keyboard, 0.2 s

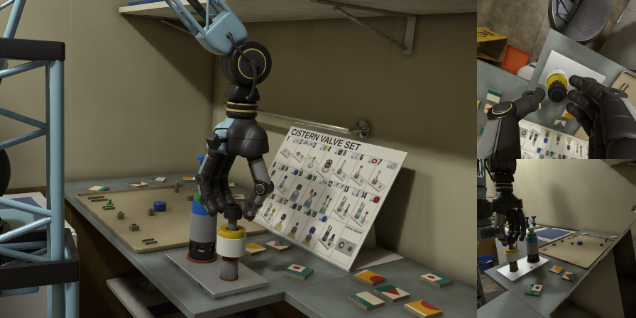R 12 282 964, 0 100 0, -82 0 57, 42, tips 0 -34 176, 30 31 178, 0 32 178, -30 31 178. Base. Camera 447, 1 19 98, 100 -6 0

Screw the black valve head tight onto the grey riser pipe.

> d1 w2 q18
